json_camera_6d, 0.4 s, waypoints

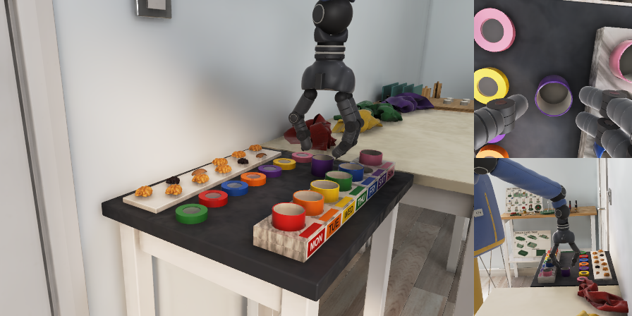R 186 -30 837, -1 96 28, 82 16 -54, 54, tips 0 -39 177, 15 38 178, -15 37 178. Camera 274, 1 -96 -28
{"arm": {"position": [0.186, -0.030, 0.837], "rotation": [0.568, -0.228, 0.791, 0.823, 0.165, -0.543], "gripper": 0.054, "thumb": [0.000, -0.039, 0.177], "index": [0.015, 0.038, 0.178], "middle": [-0.015, 0.037, 0.178]}}

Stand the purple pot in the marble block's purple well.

{"arm": {"position": [0.185, -0.009, 0.844], "rotation": [0.568, -0.228, 0.791, 0.823, 0.165, -0.543], "gripper": 0.044, "thumb": [0.000, -0.035, 0.177], "index": [0.015, 0.033, 0.178], "middle": [-0.015, 0.033, 0.178]}}
